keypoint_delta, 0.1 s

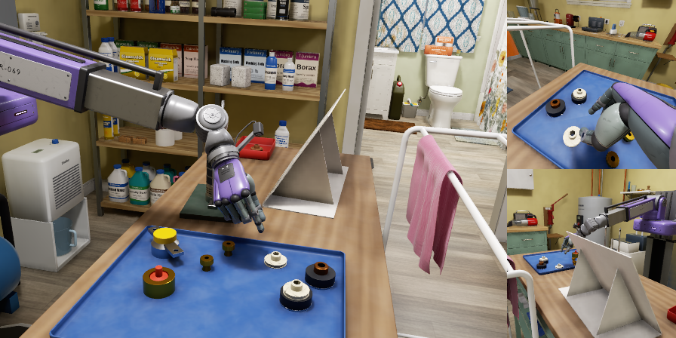R 32 403 805, 52 85 -4, -8 0 -100, 13, tips 15 25 122, 15 70 123, 6 36 86, -9 31 79, -18 32 70. Base. Camera 503, 2 34 94, 100 -5 0

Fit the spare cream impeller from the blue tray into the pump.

R513521501500499496501499505t500500500i500500500m500500500r500500499l500500501 B500500500
